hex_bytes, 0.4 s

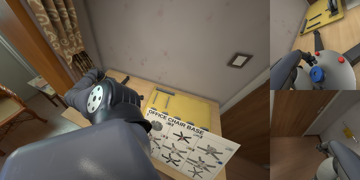R 490 238 -245, 0 100 0, 95 0 32, 96, tips 15 -12 123, 21 106 124, 4 106 125, -13 107 122, -28 104 102. L -190 657 592, 0 100 0, -100 0 -9, 62, tips 17 -8 124, 23 -84 125, 6 -86 125, -10 -41 62, -21 -40 56. Base. Head 72 48. Camera 736, 0 74 67, 100 0 0

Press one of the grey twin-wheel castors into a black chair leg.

8008008008008008000008008008008008008008008008008008008008008008008157D073680080083A5B08008008008008008008008008008017FE80D806806811800800800800800
